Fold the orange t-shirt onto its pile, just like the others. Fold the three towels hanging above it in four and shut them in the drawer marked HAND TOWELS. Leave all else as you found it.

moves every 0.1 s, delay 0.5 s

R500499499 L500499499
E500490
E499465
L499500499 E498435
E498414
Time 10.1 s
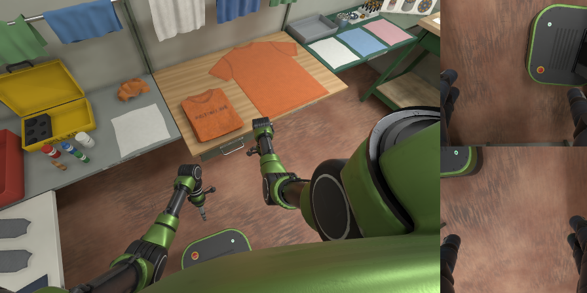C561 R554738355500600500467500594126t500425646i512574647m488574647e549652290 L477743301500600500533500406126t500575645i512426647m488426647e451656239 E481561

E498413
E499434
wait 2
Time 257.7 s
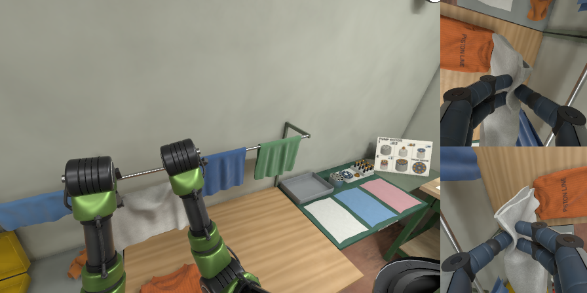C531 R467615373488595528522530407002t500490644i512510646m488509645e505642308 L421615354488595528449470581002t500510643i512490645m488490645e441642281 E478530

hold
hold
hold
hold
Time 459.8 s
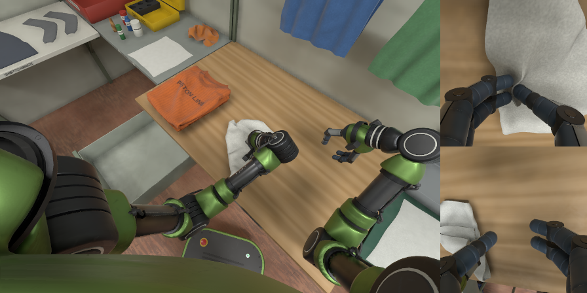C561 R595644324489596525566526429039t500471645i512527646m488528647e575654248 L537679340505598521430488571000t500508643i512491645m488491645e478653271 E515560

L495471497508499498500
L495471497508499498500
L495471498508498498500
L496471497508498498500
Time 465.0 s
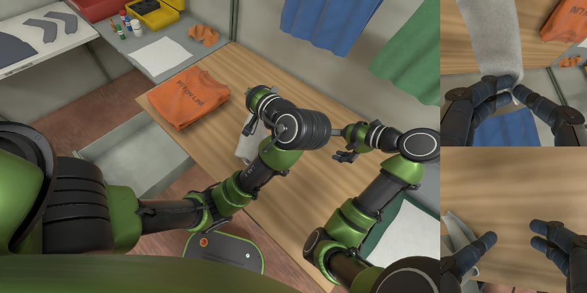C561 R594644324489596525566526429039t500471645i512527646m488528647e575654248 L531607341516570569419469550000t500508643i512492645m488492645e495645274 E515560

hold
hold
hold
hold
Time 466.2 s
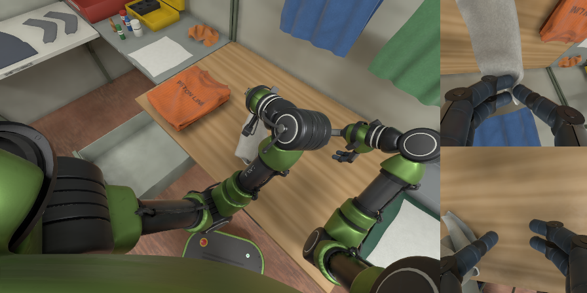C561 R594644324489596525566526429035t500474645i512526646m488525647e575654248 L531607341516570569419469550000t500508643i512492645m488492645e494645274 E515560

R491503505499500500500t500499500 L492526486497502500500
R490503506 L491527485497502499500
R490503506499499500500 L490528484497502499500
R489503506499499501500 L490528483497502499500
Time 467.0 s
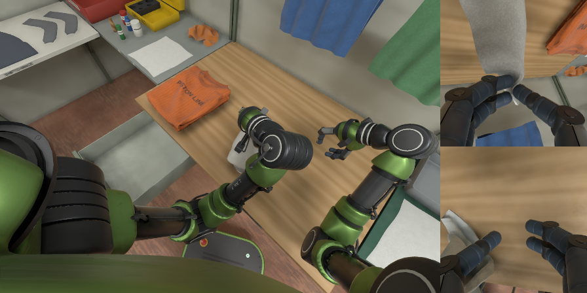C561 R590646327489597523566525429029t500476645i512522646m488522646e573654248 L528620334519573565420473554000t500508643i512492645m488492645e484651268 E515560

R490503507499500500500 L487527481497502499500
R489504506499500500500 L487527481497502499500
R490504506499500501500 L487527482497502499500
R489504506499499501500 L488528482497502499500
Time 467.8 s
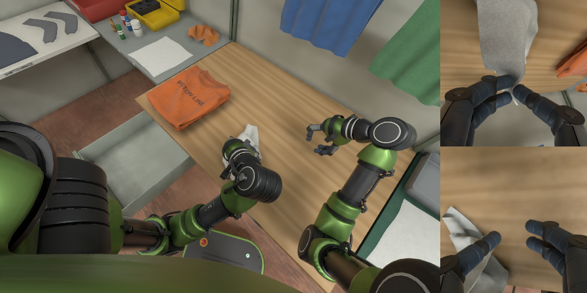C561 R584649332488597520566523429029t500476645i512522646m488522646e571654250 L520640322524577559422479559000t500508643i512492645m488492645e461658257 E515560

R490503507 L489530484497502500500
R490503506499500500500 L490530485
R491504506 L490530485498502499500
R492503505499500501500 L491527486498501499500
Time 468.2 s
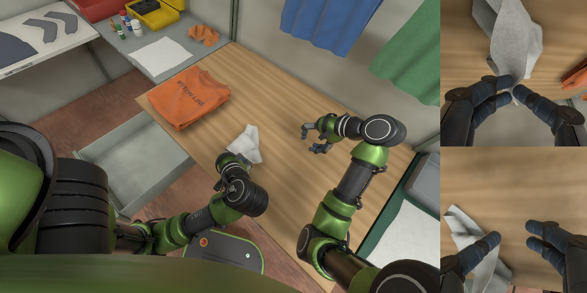C561 R580651335487597519566523429029t500476645i512522646m488522646e570654251 L516651316526579556424481562000t500508643i512492645m488492645e449658253 E515560

R493503504 L492524488498501499500
R494502503 L494520490498501500500
R495501502 L496516492
R497501501500500500500 L497511494
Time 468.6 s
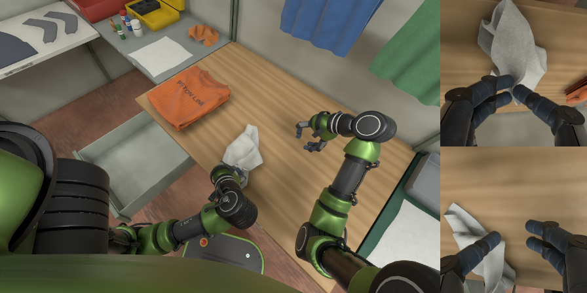C561 R577652337487598517566521428029t500476645i512522646m488522646e570654252 L513661310527580553425483564000t500508643i512492645m488492645e437657250 E515560

R498500500 L498506496499500500500
hold
L499501499
hold
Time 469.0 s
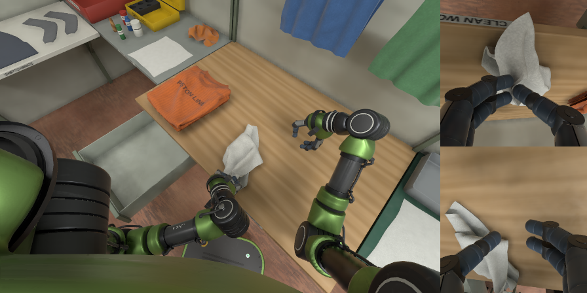C561 R575653339486598516566521428029t500476645i512522646m488522646e569654253 L511670306528581551425485565000t500508643i512492645m488492645e429655249 E515560

hold
hold
R498501499
R496502498499499500500
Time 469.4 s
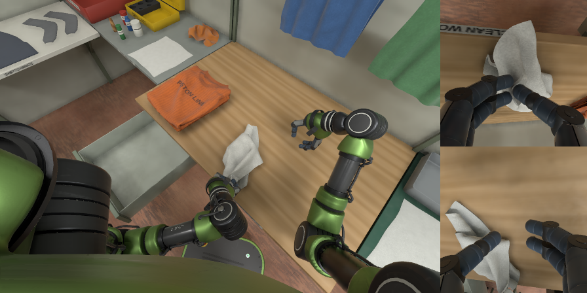C561 R574654339486598516566521428029t500476645i512522646m488522646e569654253 L510672305528582550425486565000t500508643i512492645m488492645e427655249 E515560

R493504497
R490506496499500499500
R486510495499500499500
R482512494499500499500
R480514493498500499500
R478514492498500499500
R478515492498500499500
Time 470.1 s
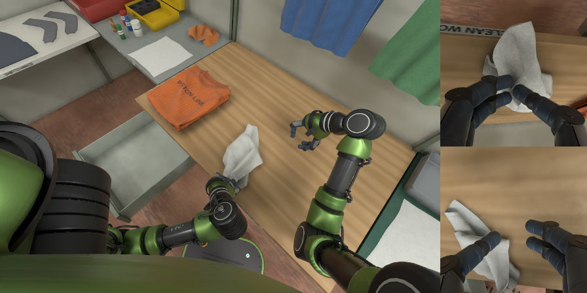C561 R573654339486598515567521429029t500476645i512522646m488522646e568654253 L510673305528582550425486565000t500508643i512492645m488492645e427655249 E515560

R478516492
R478516493498500499500
R478516492
R478515493498500499500
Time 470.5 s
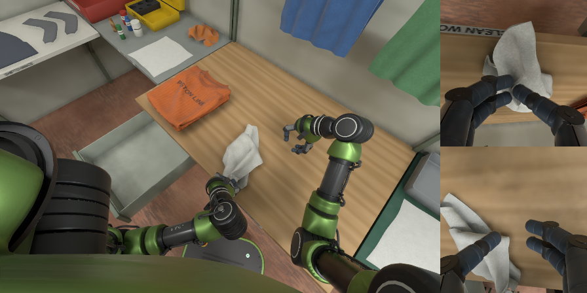C561 R567659337487598513567518428029t500476645i512522646m488522646e565655249 L510673305528582550425486565000t500508643i512492645m488492645e427655249 E515560

R478515492
R478515493498500499500
R478516492
R479515493498500500500
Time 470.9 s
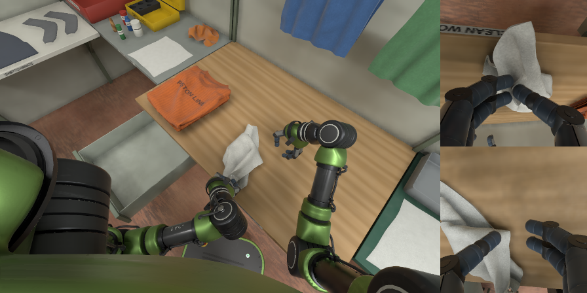C561 R559664335488599511567516428029t500476645i512522646m488522646e562656244 L510673305528582550425486565000t500508643i512492645m488492645e427655249 E515560

R480514493498499500500
R483512494
R486509495499500499500
R489506496
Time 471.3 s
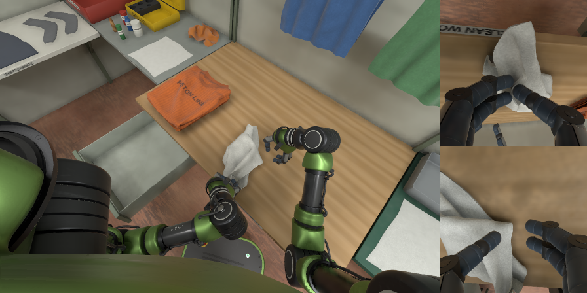C561 R552670332489599508567513427029t500476645i512522646m488522646e560657239 L510673305528582550425486565000t500508643i512492645m488492645e427655249 E515560

R493504497
hold
hold
hold
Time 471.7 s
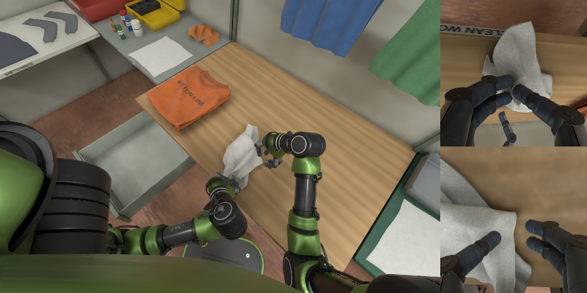C561 R545675330490599506568511427029t500476645i512522646m488522646e559658236 L510673305528582550425486565000t500508643i512492645m488492645e427655249 E515560

R500500499i500501500
R500502499t500503499i500498499m500497499
R499503499t500501500i500499500m500499500
R499505500501500500500t500503500i500498500m500498500
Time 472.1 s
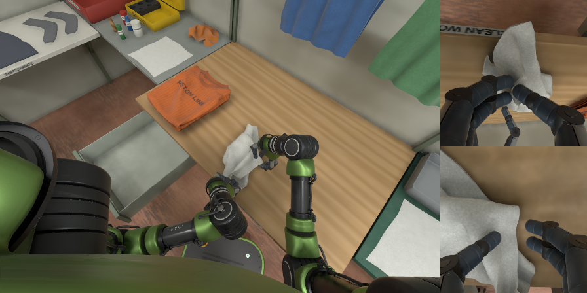C561 R542677329491599505568510427029t500476645i512522646m488522646e559658235 L510673305528582550425486565000t500508643i512492645m488492645e427655249 E515560

R499506500t500506498i500495499m500495499
R499506500t500499500i500501500m500501500
R499506500501500500500t500498501i500501501m500501501
R499506500m500503501
R500506500502500500500
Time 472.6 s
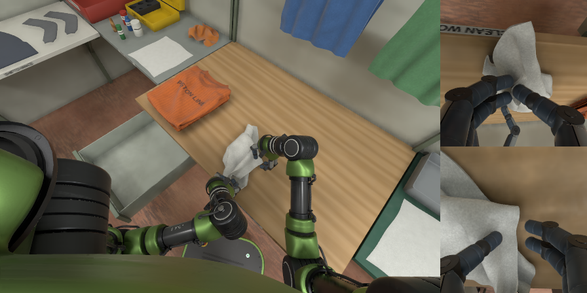C561 R542678329491599505568510427026t500478645i512521646m488521646e558658234 L510673305528582550425486565000t500508643i512492645m488492645e427655249 E515560

R499506500
R499506500
R499506500501500499500
R500505500
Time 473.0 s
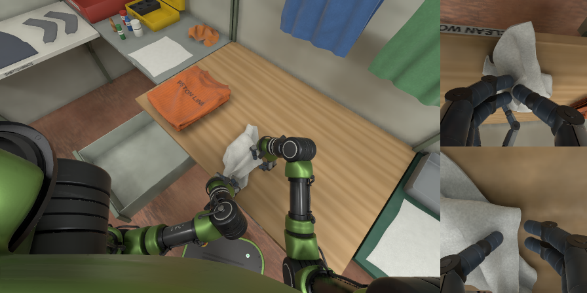C561 R541681330491599506568511427024t500479645i512521646m488520646e558658233 L510673305528582550425486565000t500508643i512492645m488492645e427655249 E515560

R500505499
R500505499
R499505499
R499505499
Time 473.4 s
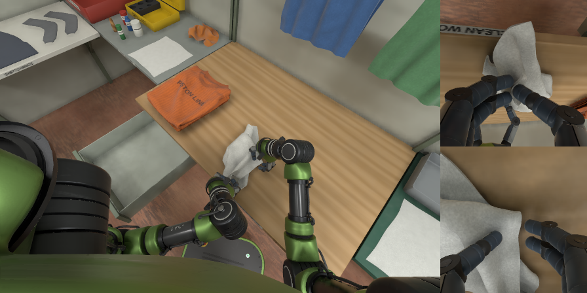C561 R541683330491599508568512428027t500477646i512521647m488521647e558658232 L510673305528582550425486565000t500508643i512492645m488492645e427655249 E515560

R500504499
R500504499
R500504499
R500504499
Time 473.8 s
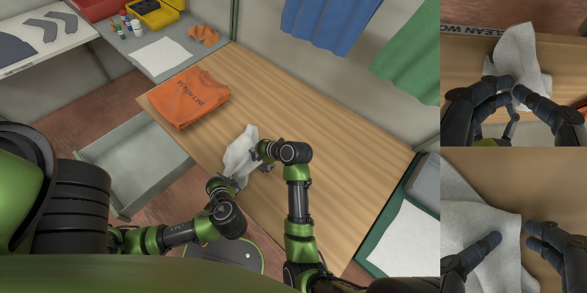C561 R541685330492599508568512428027t500477646i512521647m488521647e558658231 L510673305528582550425486565000t500508643i512492645m488492645e427655249 E515560

R500504499
R500499499
hold
hold
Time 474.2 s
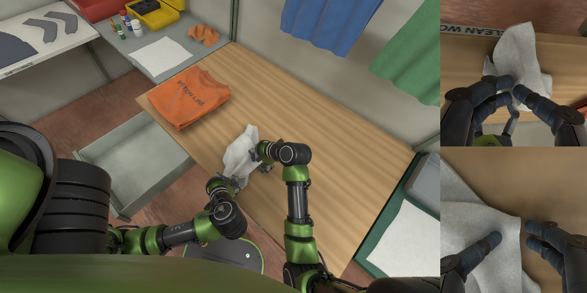C561 R541687330491599508568512428027t500477646i512521647m488521647e558658230 L510673305528582550425486565000t500508643i512492645m488492645e427655249 E515560

hold
hold
hold
hold
R500501499
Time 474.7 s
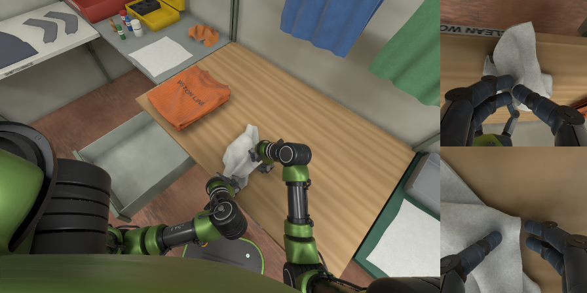C560 R541687331491599509568512428027t500477646i512521647m488521647e558658230 L510673305528582550425486565000t500508643i512492645m488492645e427655249 E515560

R500501499501501500500
R500501499t500501499
R500501499t500503499i500498499m500498499
R499501500t500506499i500495499m500495499
Rt500511497i500491498m500492498
R499501500501500501500t500516494i500487496m500487496
Rt500520491i500483494m500484494
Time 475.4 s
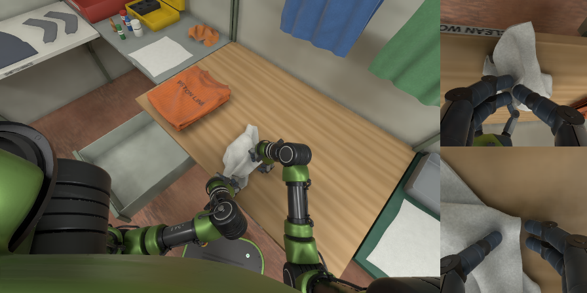C561 R541687330491599509568512427027t500478646i512521647m488521647e558658230 L510673305528582550425486565000t500508643i512492645m488492645e427655249 E515560

R500501500502500501500t500515493i500487495
R500500500502500502500t500511496m500490497
R499501500503500502500t500510496i500491497m500491497
R499501500503500503500t500512495i500489496m500489496
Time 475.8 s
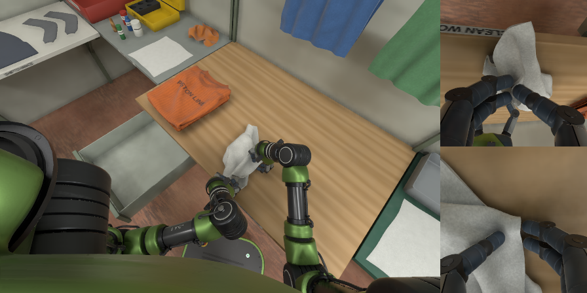C561 R541687331491599509567513427018t500483644i512517646m488517646e558658230 L510673305528582550425486565000t500508643i512492645m488492645e427655249 E515560

R499501500503500503500t500513494m500488495
R500501500504500504500i500488495
R499501500504500504500m500488495
R499501500505500504500
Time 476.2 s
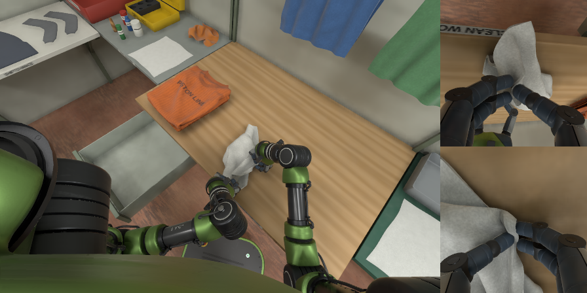C561 R541688331490599511567515427001t500492641i512510644m488510644e558658229 L510673305528582550425486565000t500508643i512492645m488492645e427655249 E515560

R499501499505500504500
R500501499505500504500i500488495
hold
R499501500
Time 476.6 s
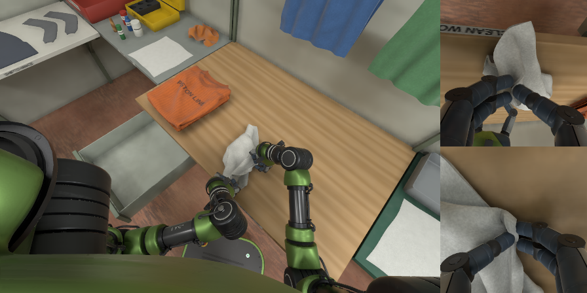C561 R540688331486598515566520428000t500493641i512510644m488510644e558658227 L510673305528582550425486565000t500508643i512492645m488492645e427655249 E515560

hold
hold
Rm500488495
hold
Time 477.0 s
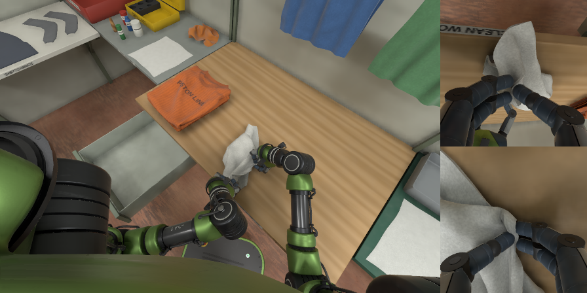C560 R540688331481596521565528429000t500492641i512509644m488510644e558658224 L510673305528582550425486565000t500508643i512492645m488492645e427655249 E515560

hold
R500500500 L500498500
R501498500 L500497500
R502495501500501499500 L499494501501501501500
R503491502501502499500i500488495 L499492502
R503486503501502499500t500514493 L499488504502502501500
R504482503502503499500 L499486504503502501500
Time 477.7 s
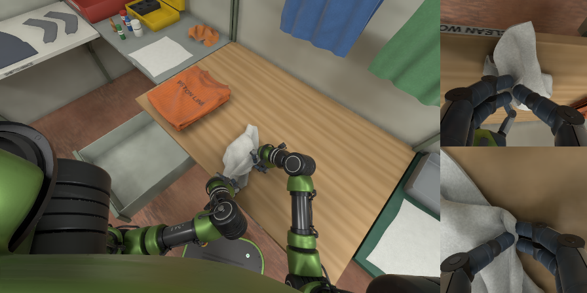C560 R540688332480596522565530430000t500492641i512509644m488510644e558658223 L510673305528582550425486565000t500508643i512492645m488492645e427655249 E515560

R506478504502504498500m500487495 L499482505503503502500
R508475505502504498500 L499479506503503502500
R509471506503504498500 L499475508504503502500
R510468506503505498500 L499474508504503502500
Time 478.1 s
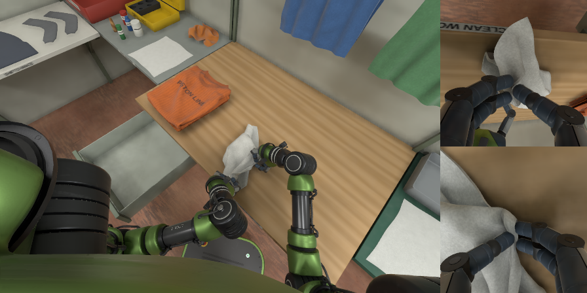C561 R541687332481596522564529429000t500492641i512509644m488510644e558658223 L510671306528582550426485566000t500507643i512492645m488492645e427655249 E515560

R510467507503505498500 L500472508505502502500
R510466507503505498500i500488495 L501471508504502502500
R511465508503504498500 L502470507504501502500
R512466507503504498500 L503470506504501502500
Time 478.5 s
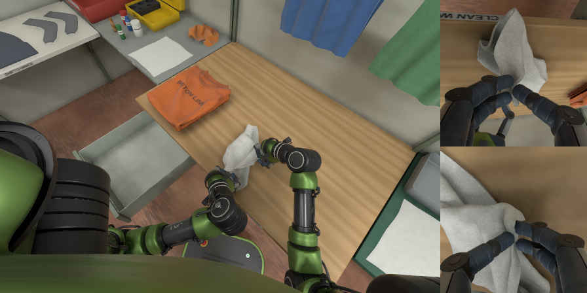C561 R543678334484595525562530427000t500492642i512509644m488509644e558658225 L510664308528581552429481568000t500507643i512492645m488492645e429655249 E515560

R512465508503503498500 L504470505504500502500
R513465507503503498500i500487495 L505470505504499502500
R513465508503502498500 L506469504503498502500
R513465508503502498500 L507468504503498501500
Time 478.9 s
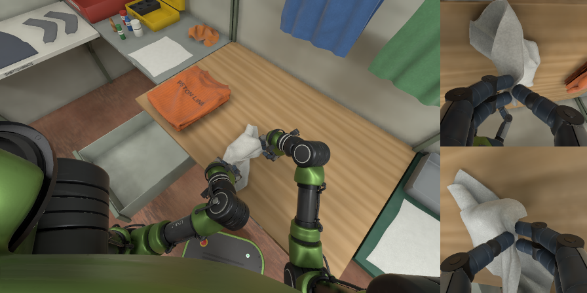C561 R546667337487595530558531425000t500492642i512509644m488509644e559658229 L510654312528578555432476569000t500507643i512492645m488492645e433656249 E515560

R513466508503501498500t500515493i500487494 L508468504503498501500
R514465509504501498500 L508469505503498501500
R514465509504500498500 L509469505503497501500
R515464509504500499500m500487495 L509468505503497501500
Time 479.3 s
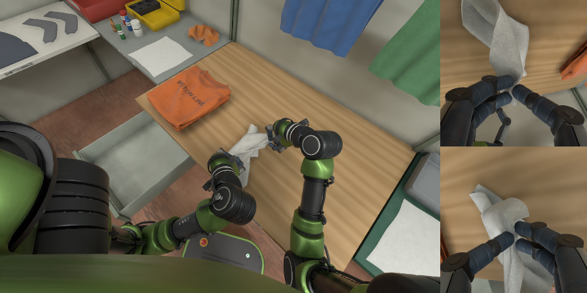C561 R550654339490594533556533424000t500492642i512509645m488509644e559658236 L512644315526576559432471568000t500507643i512492645m488492645e441658251 E515560

R515464509504500499500 L509468504503497501500
R515464509504500500500 L509467504503497501500
R515464509505500500500 L509467503503497501500
R515464508505499500500 L509467503503497501500
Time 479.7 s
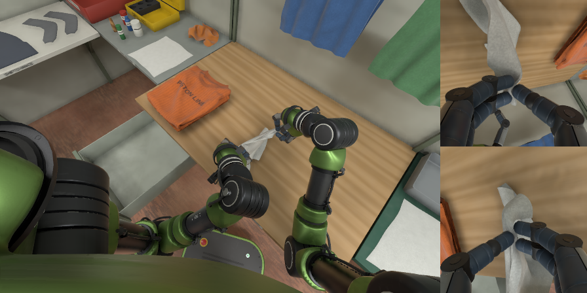C561 R554642342492593537556535425000t500492642i512509645m488509644e561656245 L516633317524575562431468565000t500507643i512492645m488492645e454658255 E515560

R515464507505499500500 L508468502503497501500
R514464507505500500500t500516492 L507467501503498501500
R513464506505500500500 L506467500503498500500t500484491m500515493
R512463505505499500500 L506467500503498500500i500511495
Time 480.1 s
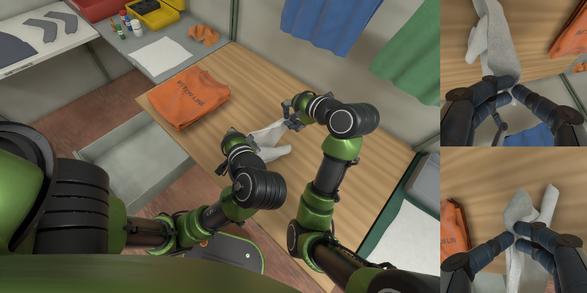C561 R558629345492591541556538427000t500492642i512509645m488508644e563653256 L520622320521573565430465562000t500507643i512492645m488491645e468657258 E515560

R509463503504499500500 L508468501503498500500t500490495
R509463503504499500500 L508469502503498501500t500508506i500496504m500496504
R505474501i500486494 L505478501t500506506i500498504m500498504
L502489500502499500500t500504504i500500502m500500502
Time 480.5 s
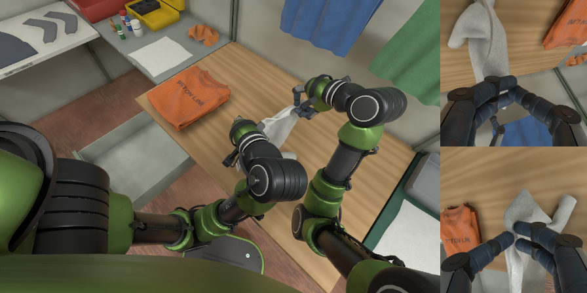C561 R563616348491588546556543429000t500492642i512509645m488509645e567649265 L523611321519571568428462559000t500501640i512496643m488496643e482653261 E515560

R499496499 Lt500498500i500503499m500503499
Lt500487494i500511495m500511495
Rm500486494 Lt500480489i500516492m500516492
Lt500484491i500513494m500513494
